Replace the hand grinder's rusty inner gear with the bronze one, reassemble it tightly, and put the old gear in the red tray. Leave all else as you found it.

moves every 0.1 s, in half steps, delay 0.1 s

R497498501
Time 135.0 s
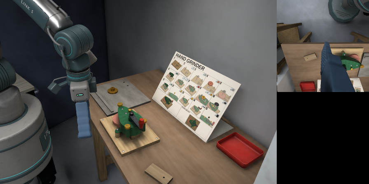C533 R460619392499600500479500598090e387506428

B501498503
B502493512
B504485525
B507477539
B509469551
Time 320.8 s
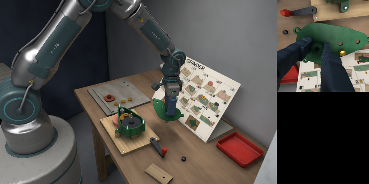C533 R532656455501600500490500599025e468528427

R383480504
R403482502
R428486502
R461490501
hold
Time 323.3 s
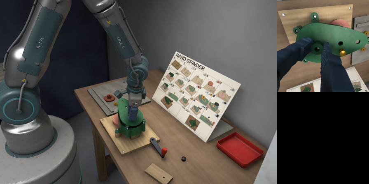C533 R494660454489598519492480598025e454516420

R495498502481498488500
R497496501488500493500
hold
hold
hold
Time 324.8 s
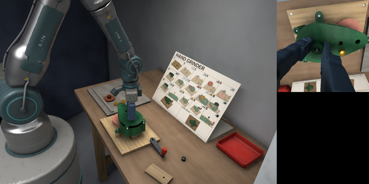C533 R493663454500600501490499599025e451517428

hold
R497494501
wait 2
R498500499
R498506499
R498508499
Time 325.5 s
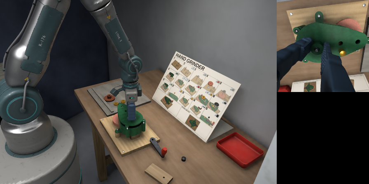C533 R493663454500600501490499599025e451517428

R498506499
R496504498
R496504498
R496502500
R497498501
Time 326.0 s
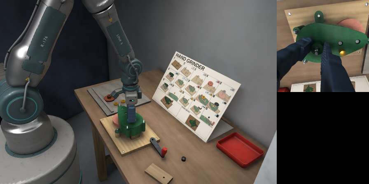C533 R493666454500600501490499599025e453518429

hold
hold
R498500499498500499513
hold
hold
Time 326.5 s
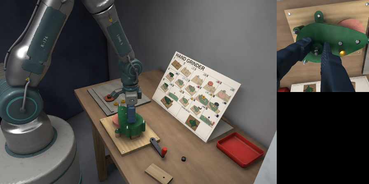C533 R493666454500600500490500599025e454519430

hold
hold
hold
R497478501
R496436505
R488420523503496499500
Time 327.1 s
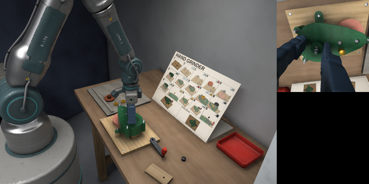C533 R493664455500600500490500599039e453518429

R474442550504488500500
R463480582506482502497
R457506606506478502500
R449516615507478503500
R445518618510478502500
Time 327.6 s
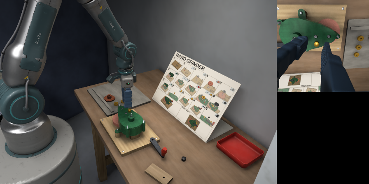C533 R486656472499600503477497597036e443514431

R445526613510478502500
R449540609509478504500
R453554606509478504497
R454564602509476504500
R458562589509478504500
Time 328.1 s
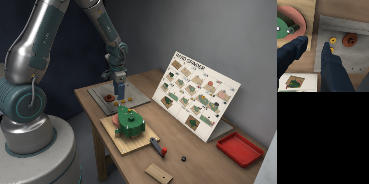C533 R474665500496600508459491591033e443522448

R466552568507484503500
R480532542507490503500
R490514518
hold
hold
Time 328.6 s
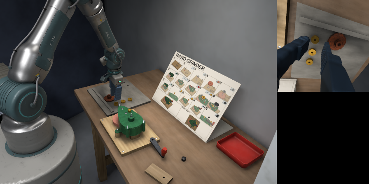C533 R468675513493599512450486586033e445531460

hold
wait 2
R501498498
R502498496
hold
hold
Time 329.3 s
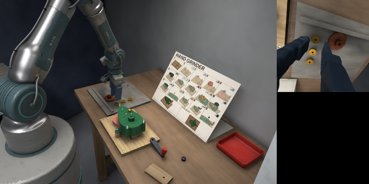C533 R469675513493599512450486586033e445531460

hold
R499528497
R499558497
R499568497
R501548498500500500497
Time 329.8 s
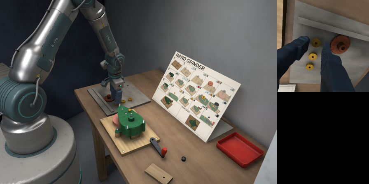C533 R469682512493599512450486586033e447535463

R500524496501500498497
R501508494
R501500494
hold
hold
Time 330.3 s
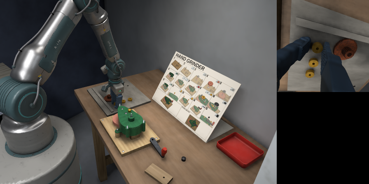C533 R469687512493599512450486586030e449539466

R499498497500500500481
hold
hold
hold
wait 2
R500478500
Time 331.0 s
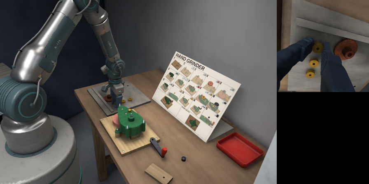C533 R469688512493599512450486586023e449539466

R499458497500492500500
R499442491500454500500
R501440483498412499500
R507446475498388499500
R509456463497382501500
